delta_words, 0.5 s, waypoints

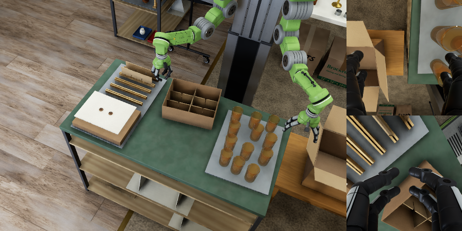R -18 1332 1291, 1 100 0, 89 -1 45, 14, tips 18 -15 146, 18 15 146, -18 16 147, -18 -15 147. L 661 1305 912, 0 100 0, -91 0 42, 126, tips 18 74 147, 18 -74 147, -18 -74 147, -18 74 147. Base. Camera 1482, 3 79 61, 100 -3 0

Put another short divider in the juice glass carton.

R left 136 down 28 away 85 ccw 34 open 1t500500500i500500500m500500500r500500500 L left 1 tipaway 0 B500500500
